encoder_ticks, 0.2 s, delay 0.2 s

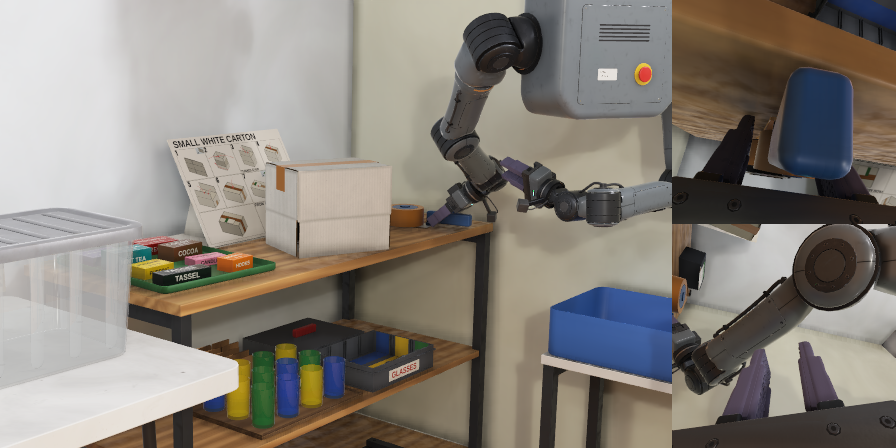R joints -4 12 -101 103 84 23 58, 221 70 221, 92 26 30, -39 40 83, 30. L joints 47 -5 -81 45 11 -78 97, 630 25 25, 61 46 -64, -60 80 0, 57. Torso joints 560. Base. Camera -1879 1475 551, 90 -40 -19, -41 -91 1
2004,2184,899,3224,2999,2314,2703,30,2578,1985,1124,2563,2168,1157,3151,57,560,0,0,2048

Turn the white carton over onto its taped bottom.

2004,2184,898,3225,2999,2314,2703,30,2561,2043,1204,2828,2167,974,3076,70,560,0,0,2048
